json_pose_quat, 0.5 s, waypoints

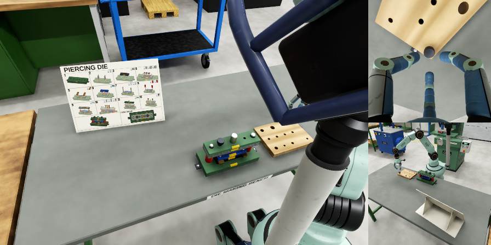R 364 -308 110, 1 0 -100, 99 14 1, 40, tips 0 -28 147, 25 14 147, -24 14 146. Base. Camera -116 460 759, 64 -25 -73, -34 -94 3
{"arm": {"position": [0.364, -0.308, 0.110], "rotation": [0.003, 0.655, 0.755, 0.003], "gripper": 0.040, "thumb": [0.000, -0.028, 0.147], "index": [0.025, 0.014, 0.147], "middle": [-0.024, 0.014, 0.146]}, "base": [0.000, 0.000, 0.000]}

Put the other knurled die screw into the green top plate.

{"arm": {"position": [0.365, -0.312, 0.073], "rotation": [0.006, 0.649, 0.761, 0.000], "thumb": [0.000, -0.027, 0.147], "index": [0.023, 0.013, 0.147], "middle": [-0.023, 0.013, 0.146]}}
